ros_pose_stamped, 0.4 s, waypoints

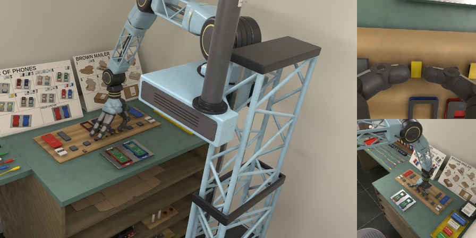R 699 -122 20, -20 4 -98, 0 100 4, 17, tips 0 -21 158, 30 123 158, 0 19 160, -30 122 159. Camera -554 894 1022, 57 -67 -49, -70 -70 13
pose: {position: {x: 0.6987, y: -0.1216, z: 0.0200}, orientation: {x: 0.003, y: -0.995, z: -0.019, w: 0.102}}
gripper: {position: 0.0166}
thumb: {thumb_x: 0.0000, thumb_y: -0.0212, thumb_z: 0.1580}
index: {index_x: 0.0303, index_y: 0.1234, index_z: 0.1583}
middle: {middle_x: 0.0000, middle_y: 0.0188, middle_z: 0.1598}
ring: {ring_x: -0.0303, ring_y: 0.1224, ring_z: 0.1591}

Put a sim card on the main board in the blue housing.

pose: {position: {x: 0.6987, y: -0.1215, z: 0.0201}, orientation: {x: 0.002, y: -0.995, z: -0.019, w: 0.103}}
gripper: {position: 0.0064}
thumb: {thumb_x: 0.0000, thumb_y: -0.0162, thumb_z: 0.1580}
index: {index_x: 0.0303, index_y: 0.1254, index_z: 0.1568}
middle: {middle_x: 0.0000, middle_y: 0.0138, middle_z: 0.1598}
ring: {ring_x: -0.0303, ring_y: 0.1244, ring_z: 0.1571}
